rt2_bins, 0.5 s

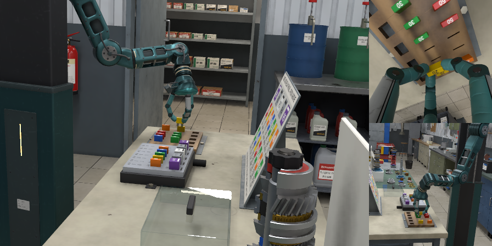R 279 -358 79, 0 -1 -100, 75 66 0, 18, tips 0 -12 152, 25 15 151, -10 6 153. Base. Camera -1278 -896 480, 92 31 -25, 33 -94 5

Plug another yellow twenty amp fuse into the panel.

0 47 112 149 128 128 128 251 128 134 124 121 125 123 133 124 121 128 128 128
